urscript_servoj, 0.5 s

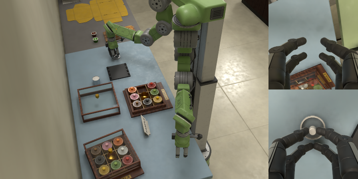R joints 43 -12 44 63 140 118 -5, 369 -467 24, -1 0 -100, -21 98 0, 11, tips 19 -14 146, 18 13 146, -18 6 144, -18 -7 144. L joints 69 -26 81 52 128 138 -52, 220 559 157, 0 0 -100, 35 94 0, 28, tips 19 22 147, 18 -22 147, -18 -21 147, -18 21 147. Torso joints 841. Base. Camera 562 1323 1408, -13 -70 -70, -97 24 -7
servoj([0.7478, -0.2017, 0.7706, 1.1056, 2.4393, 2.0622, -0.0860]) # right
rq_move(232) # right
set_thumb([0.019, -0.014, 0.146]) # right
set_index([0.018, 0.013, 0.146]) # right
set_middle([-0.018, 0.006, 0.144]) # right
set_ring([-0.018, -0.007, 0.144]) # right
servoj([1.2075, -0.4498, 1.4169, 0.9156, 2.2290, 2.4106, -0.9053]) # left
rq_move(199) # left
set_thumb([0.019, 0.022, 0.147]) # left
set_index([0.018, -0.022, 0.147]) # left
set_middle([-0.018, -0.021, 0.147]) # left
set_ring([-0.018, 0.021, 0.147]) # left
set_torso([0.841])
set_base([0.000, 0.000, 0.0000])

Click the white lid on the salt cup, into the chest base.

servoj([0.7283, -0.2263, 0.8177, 1.1262, 2.4017, 2.1279, -0.1045]) # right
rq_move(255) # right
set_thumb([0.019, -0.014, 0.145]) # right
set_index([0.018, 0.011, 0.146]) # right
set_middle([-0.018, 0.011, 0.146]) # right
set_ring([-0.018, -0.011, 0.145]) # right
servoj([1.2079, -0.4489, 1.4163, 0.9150, 2.2294, 2.4103, -0.9054]) # left
set_middle([-0.018, -0.022, 0.147]) # left
set_ring([-0.018, 0.022, 0.147]) # left
set_base([0.000, 0.000, 0.0003])
